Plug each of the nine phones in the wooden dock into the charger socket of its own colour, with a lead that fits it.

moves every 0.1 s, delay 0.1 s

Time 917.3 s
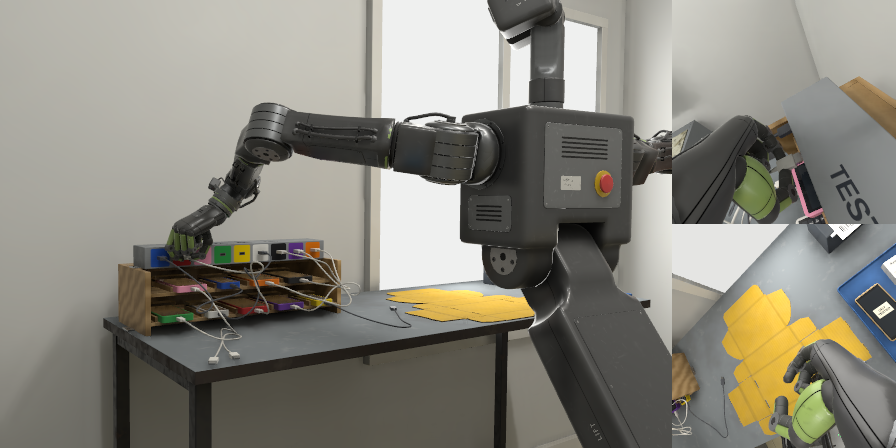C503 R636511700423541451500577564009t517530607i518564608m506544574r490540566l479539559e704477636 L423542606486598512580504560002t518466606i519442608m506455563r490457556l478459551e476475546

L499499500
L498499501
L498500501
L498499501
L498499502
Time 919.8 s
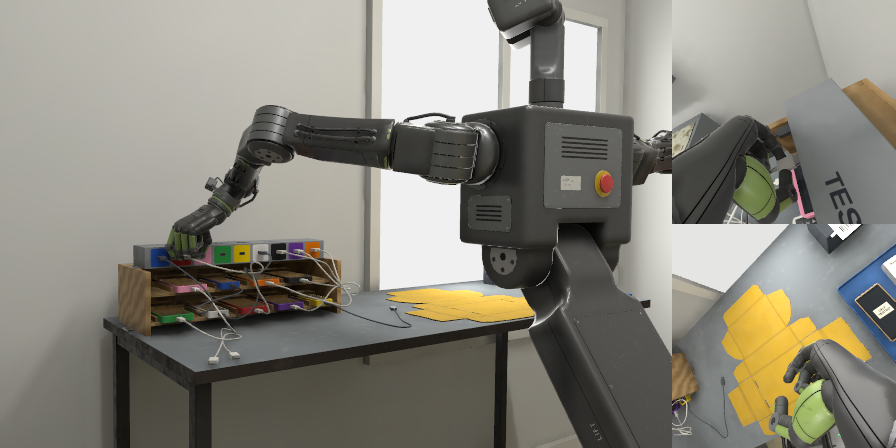C503 R636511700423541451500577564009t517530607i518564608m506544574r490540566l479539559e704477636 L422541607486598511575504566003t518466606i519442608m506455563r490457556l478459551e477475550

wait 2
L500499500
L499499501500499500500
hold
L499499501
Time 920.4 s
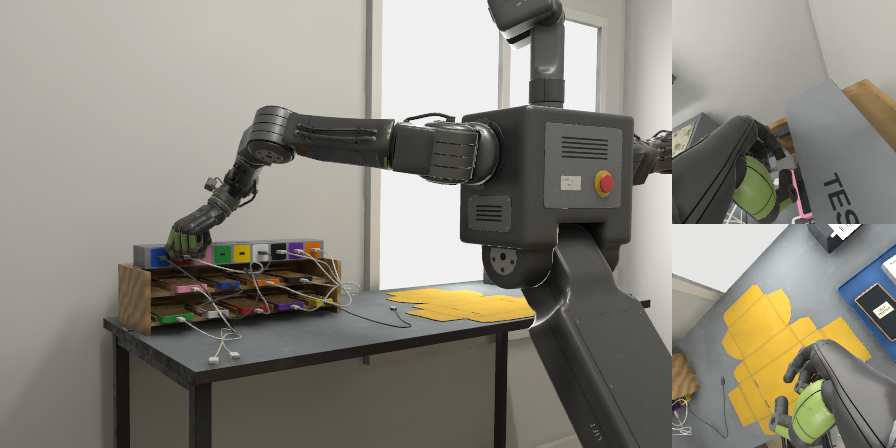C503 R636511700423541451500577564009t517530607i518564608m506544574r490540566l479539559e704477636 L422541607486598510575504566003t518466606i519442608m506455563r490457556l478459551e477476551

L498499502500500501500
hold
L498499502
L498500502501500499500
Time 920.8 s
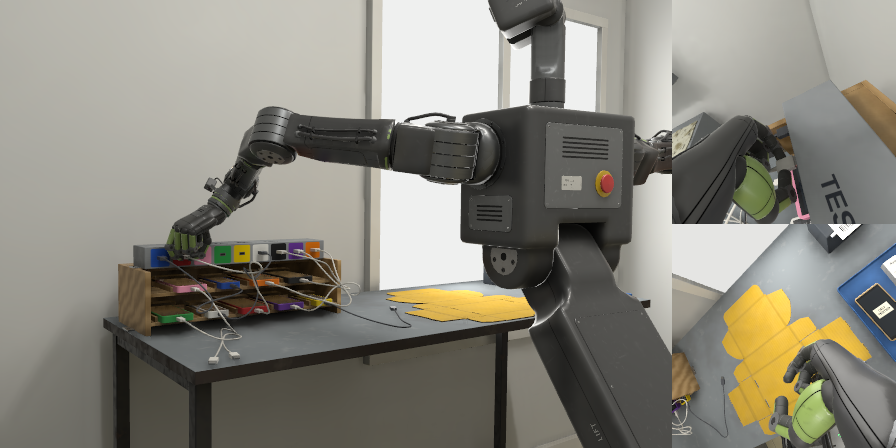C503 R636511700423541451500577564009t517530607i518564608m506544574r490540566l479539559e704477636 L422541608485598510574505567002t517466606i519442608m506455563r490457556l478459551e477476552

hold
hold
L498499502t507475485i507526478
L497499503500499500500t507474484i507527477
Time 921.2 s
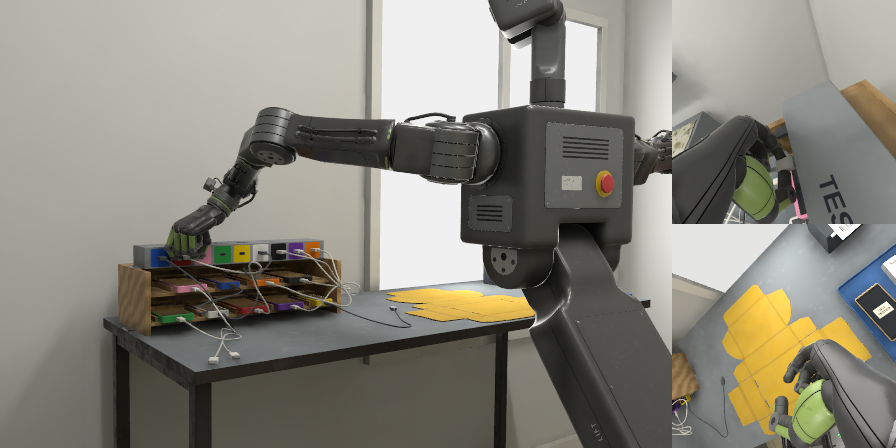C503 R636511700423541451500577564009t517530607i518564608m506544574r490540566l479539559e704477636 L421542608485598511574504567002t516466606i518442608m506455563r490457556l478459551e477476552

L497498505501498499500t507473483
L496498505501497499500
L495499506500497500500
L495499507500498501500
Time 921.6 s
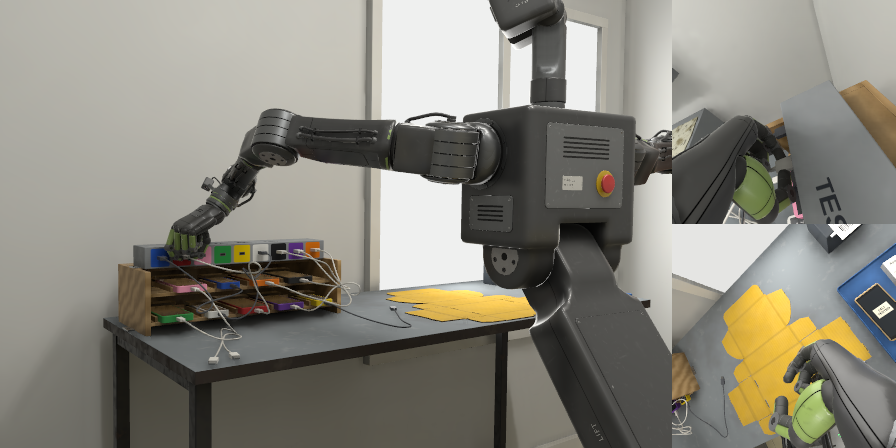C503 R636511699423541451500577564009t517530607i518564608m506544574r490540566l479539559e704477636 L421541609486598510572503569002t516466606i518442608m506455563r490457556l478459551e478477555

hold
hold
hold
hold
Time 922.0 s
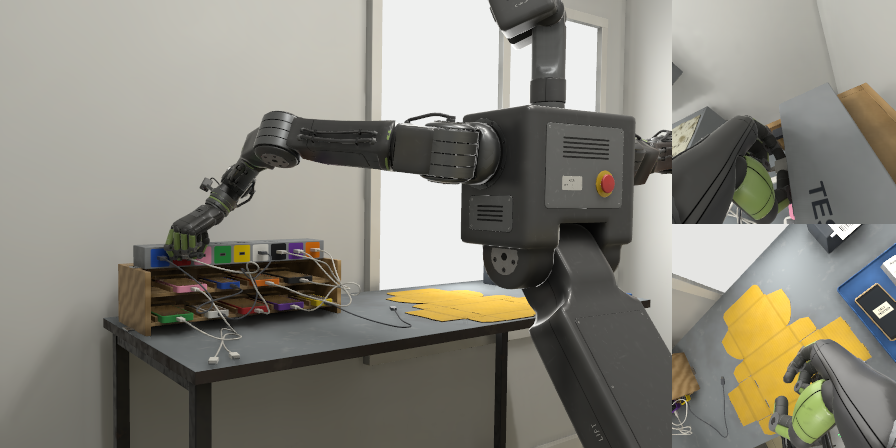C503 R636511700423541451500577564009t517530607i518564608m506544574r490540566l479539559e704477636 L420542610485598510571504570002t515465605i518442608m506455563r490457556l478459551e479477556

L498499502500501500500t508474484
L499499501500502500500t509475485i507526478
L500499499500503500500
L501499498500503500500t506481490i505521485
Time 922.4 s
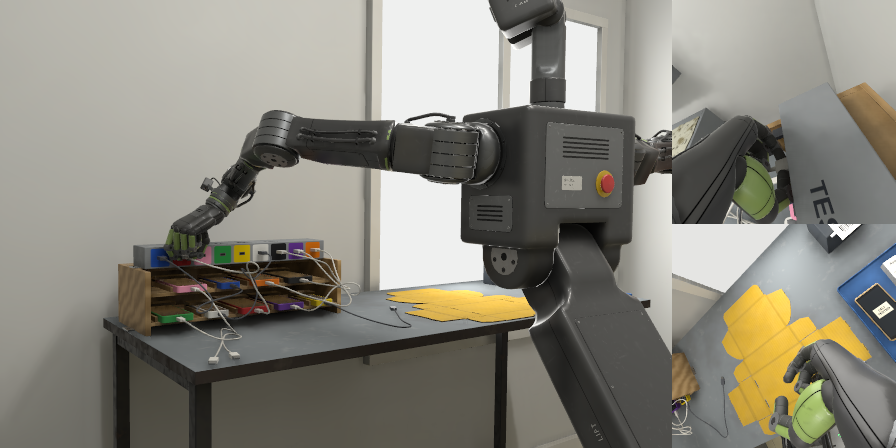C503 R636511700423541451500577564009t517530607i518564608m506544574r490540566l479539559e704477636 L421542609485598510573504568002t517466606i518442608m506455563r490457556l478459551e478477555

Lt501493497i501508496
L501499499t499501500i500499500
Lt499503500i500497500
Lt499505500i500496500
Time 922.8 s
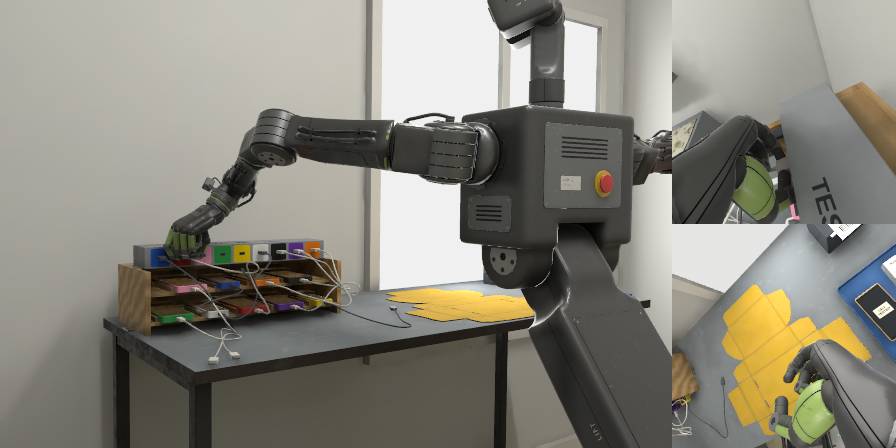C503 R636511700423541451500577564009t517530607i518564608m506544574r490540566l479539559e704477636 L421541609485598510574504567005t516467606i518440608m506455563r490457556l478459551e478476554

Lt500508501i499493499m500501505r500500503l500500503
Lt501505500i499493499m500500506r500501504l500501503
Lt501501500i499496499m500500506r500502507l501502506
L500498498t501499500i500499500m500500505l500501504
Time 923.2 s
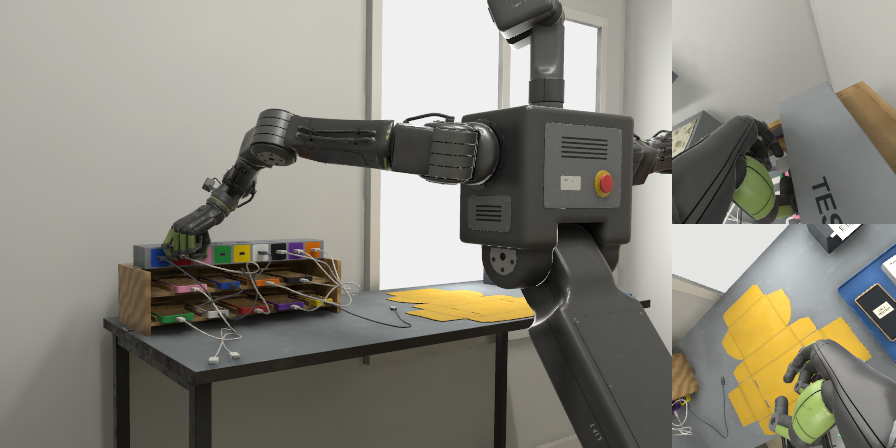C503 R636511700423541451500577564009t517530607i518564608m506544574r490540566l479539559e704477636 L421542609485598510574504567015t516474606i517433607m506455568r490458559l478459554e478476554

L500494497t501499500i500500501m500501505r500499503l500500503
L502491495500501500500r500500502l500500502
L506491489i500501500r500500502
L509494484m500500501r500501502
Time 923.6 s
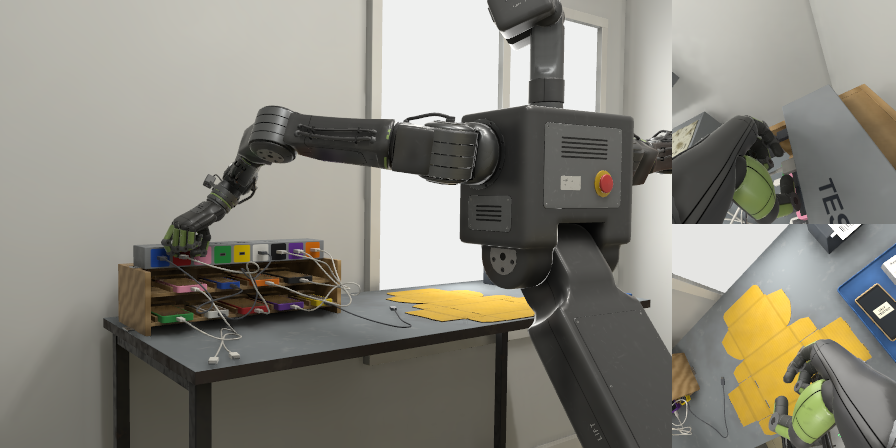C503 R636511700423541451500577564009t517530607i518564608m506544574r490540566l479539559e704477636 L422539607485598510574504567014t517473606i517433608m506456574r490459565l478460558e477474550

L507496489l500500501
hold
L500499499
Ll501501501
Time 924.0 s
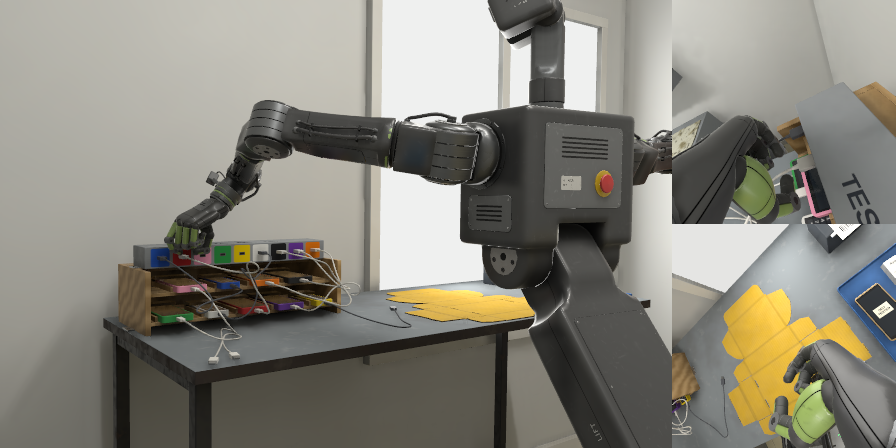C503 R636511700423541451500577564009t517530607i518564608m506544574r490540566l479539559e704477636 L424538604485598510574504567013t517473606i517433608m506456574r490459566l478460559e476474547

L501499497
L506496489
L512494481
L516492475501497500500
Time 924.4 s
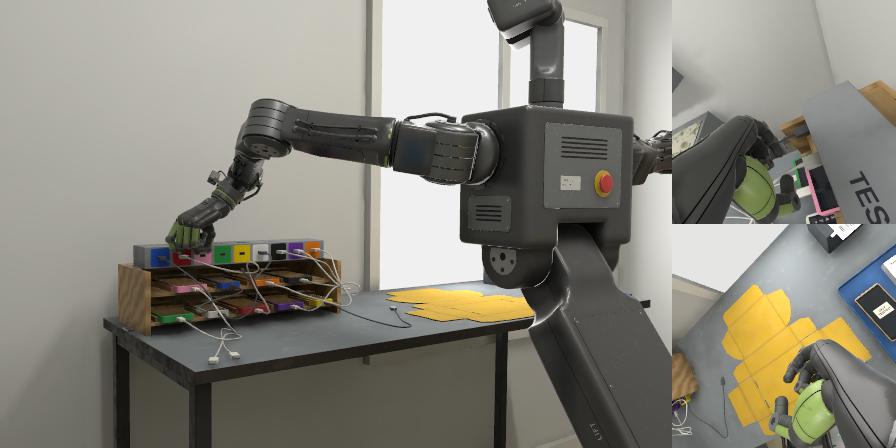C503 R636511700423541451500577564009t517530607i518564608m506544574r490540566l479539559e704477636 L427537601485598510574504567013t517473606i517433608m506456574r490460566l479461560e475472541

L516492473501493501500t500501500i500499500e498494477
L514494473502484501500e499496488
L512497473502475502500e500499494
L511501473502470502500
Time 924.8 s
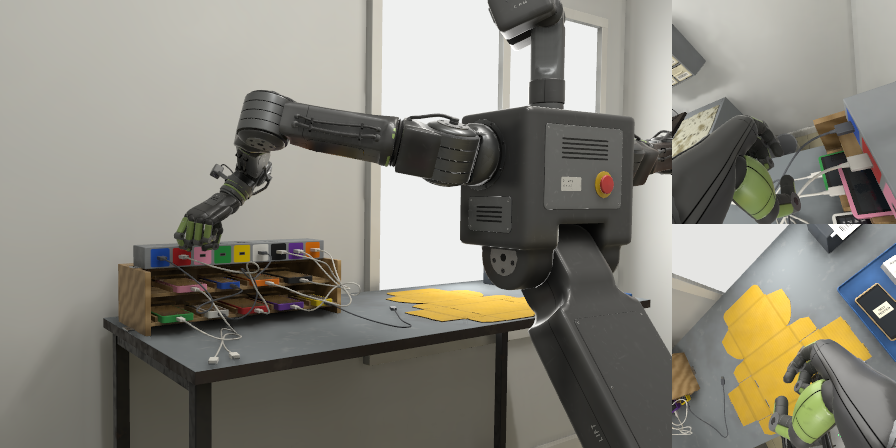C503 R636511700423541451500577564009t517530607i518564608m506544574r490540566l479539559e704478636 L432534590482598510561503579014t517474606i517432608m506456574r490460566l479461560e474471534

L511505472502469503500
L511506472501470503500
L511507472501470503500
L511507473501470503500
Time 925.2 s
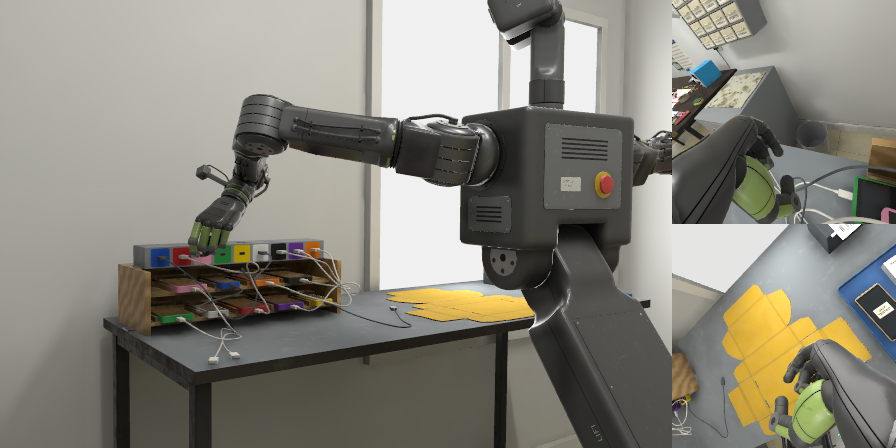C503 R636511700423541451500577564009t517530607i518564608m506544574r490540566l479539559e704478636 L437537577474597501513503599015t517474606i517432608m506456574r490460566l479461560e474474532

L510508473501470503500
L510510474501470504500
L510512474500470504500
L509514476499470503500e499507498
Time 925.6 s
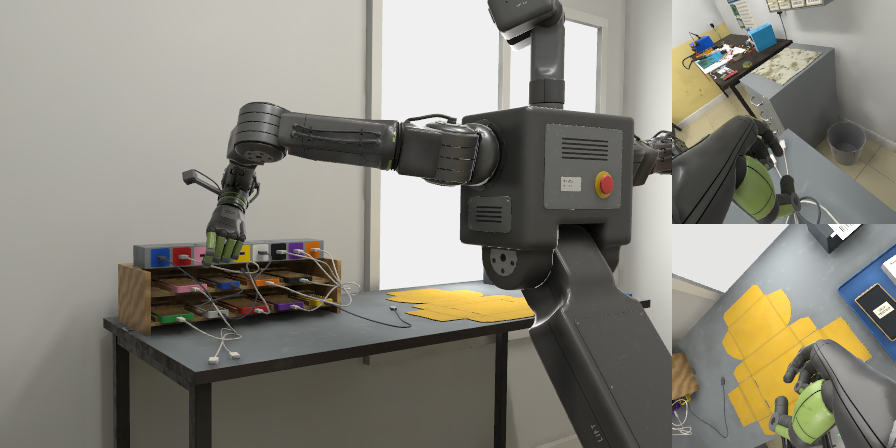C503 R636511700423541451500577564009t517530607i518564608m506544574r490540566l479539559e704478636 L441541566471595490473502596015t517474606i517432608m506456574r490460566l479461560e473476530

L508516478499469503500e499508499
L507519480498470503500e499511500
L506521481498470503500e499512500
L506522482498470503500e499512500
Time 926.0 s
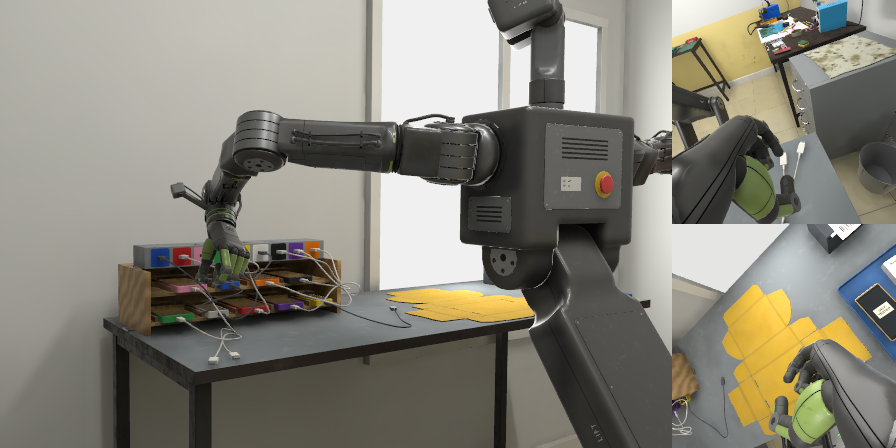C503 R636511700423541451500577564009t517530607i518564608m506544574r490540566l479539559e704478636 L445550556476593473428502569015t517474606i517432608m506456574r490460566l479461560e473482528

L506522482498470502500
L506523482498470502500
L506523482498471503500
L505522484497472502500
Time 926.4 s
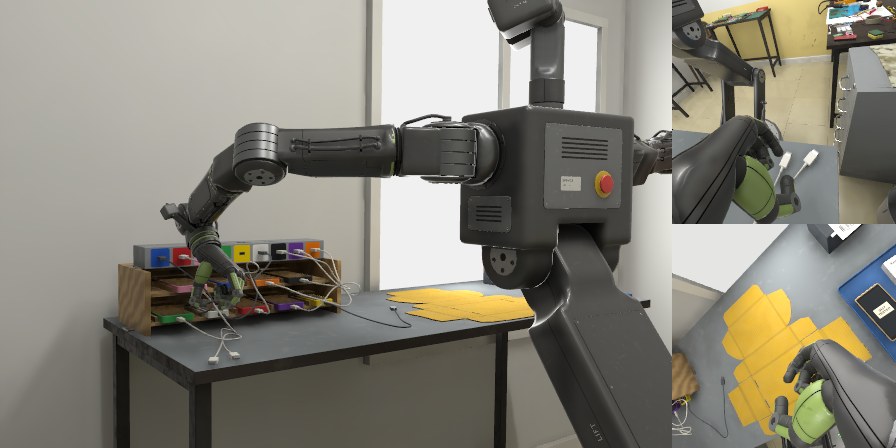C503 R636511700423541451500577564009t517530607i518564608m506544574r490540566l479539559e704478636 L448561548489591461404501530015t517474606i517432608m506456574r490460566l479461560e473487527

L504521487497474501500
L502518491498479501500
L502514494499485501500
L502510495500489501500
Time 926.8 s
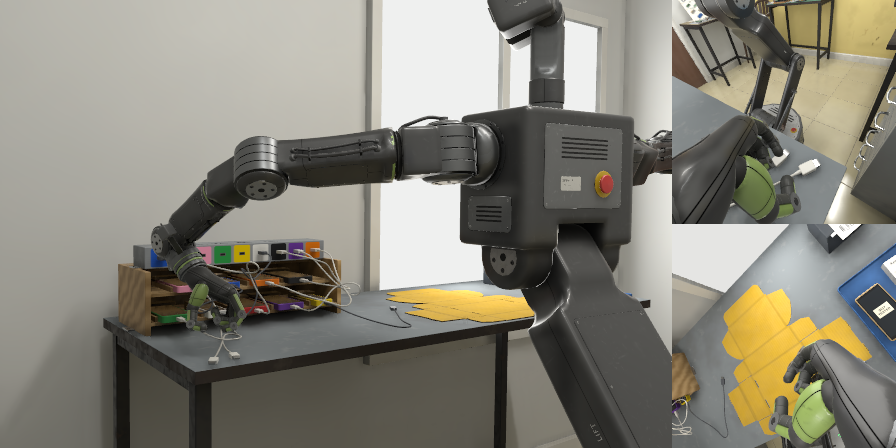C503 R636511700423541451500577564009t517530607i518564608m506544574r490540566l479539559e704478636 L450569543502589455400500497015t517474606i517432608m506456574r490460566l479461560e473493527

L501507496500491500500
L501504497499495500500
L501501499
hold
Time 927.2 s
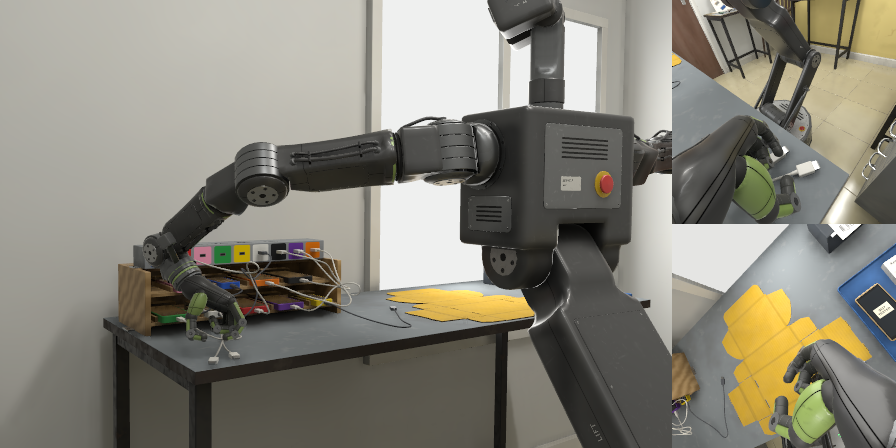C503 R636511700423541451500577564009t517530607i518564608m506544574r490540566l479539559e704478636 L450571542506589455401500488015t517474606i517432608m506456574r490460566l479461560e473495527

hold
L501502495506501501500
L501505491512501501500
L501505488514501501500
L501506488514501501500
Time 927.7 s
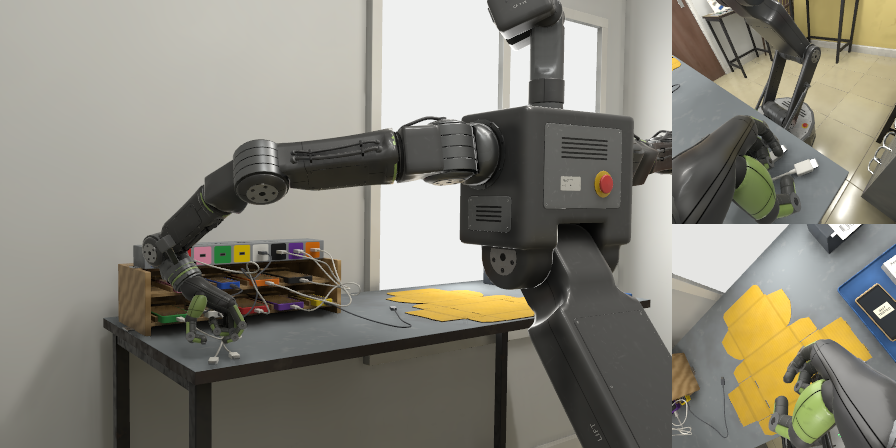C503 R636511700423541451500577564009t517530607i518564608m506544574r490540566l479539559e704478636 L450573540504594465401500489015t517474606i517432608m506456574r490460566l479461560e474493518

L502509490513502501500
L502510492511501501500
L501510495507500501500
L500509498
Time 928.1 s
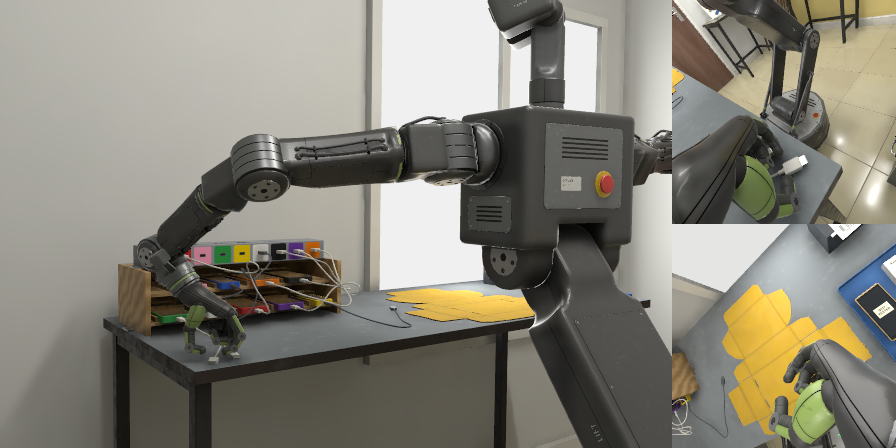C503 R636511700423541451500577564009t517530607i518564608m506544574r490540566l479539559e704478636 L450577537502598481400500491015t517474606i517432608m506456574r490460566l479461560e475492512

L500507500
L501505500
L501504499
Lt500501501
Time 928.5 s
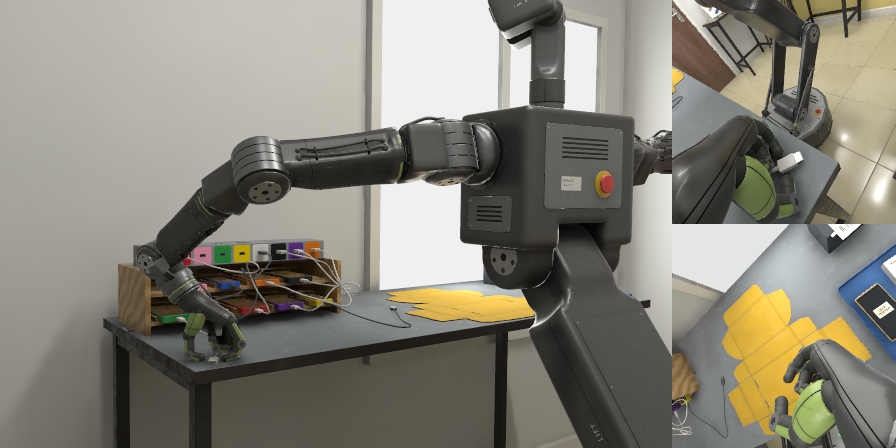C503 R636511700423541451500577564009t517530607i518564608m506544574r490540566l479539559e704477636 L450580537501599483400500491015t517474606i518432607m506456574r490460566l479461560e475493512

Li499499501
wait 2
L500503499
L500502499t500496501i500504501
hold
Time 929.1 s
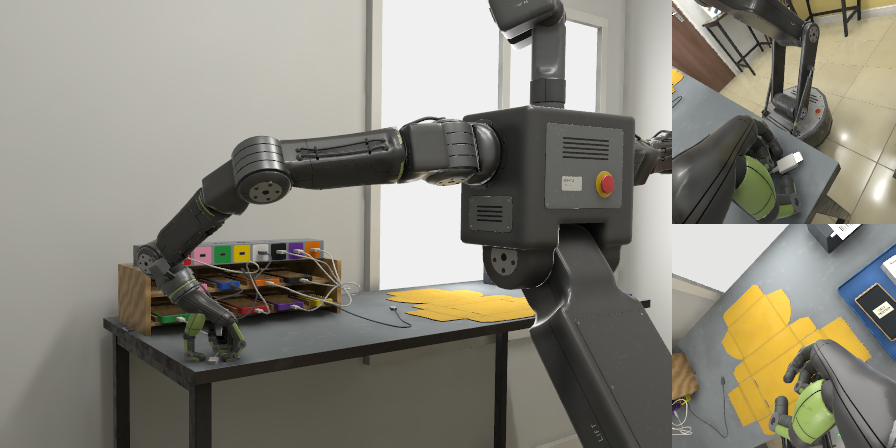C503 R636511700423541451500577564009t517530607i518564608m506544574r490540566l479539559e704478636 L450580537501599483400500491015t517474605i517433607m506456574r490460566l479461560e475494512

L500502499i500504501
Lt500496500i501505500
Li501505500
Lt500497500i501505500
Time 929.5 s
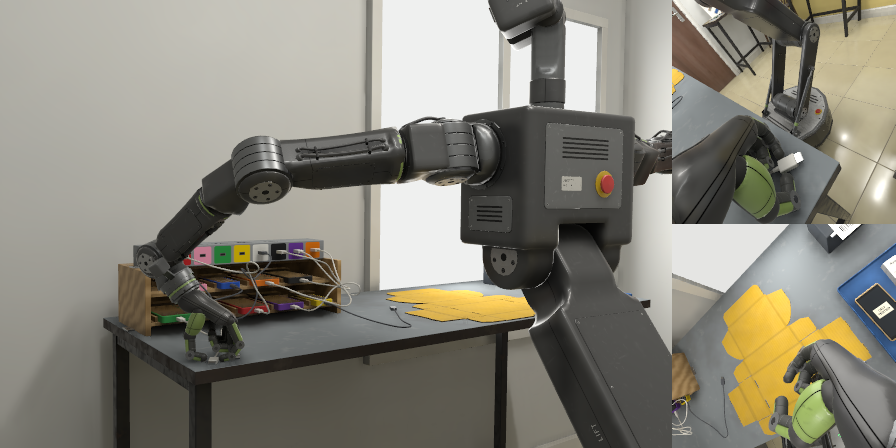C503 R636511700423541451500577564009t517530607i518564608m506544574r490540566l479539559e704478636 L450579537501599483400500491009t518471606i518437608m506456574r490460566l479461560e475493512

Lt499502500i500505500
Li500505500
hold
Lt500501501i501504501
